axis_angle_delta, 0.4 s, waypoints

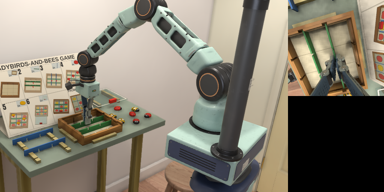R 606 -12 37, 0 0 -100, 98 -18 0, 3. Camera -354 959 731, 52 -76 -38, -80 -59 8

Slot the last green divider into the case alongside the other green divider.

position: 0.0 0.0 -0.1; gripper: 1.9
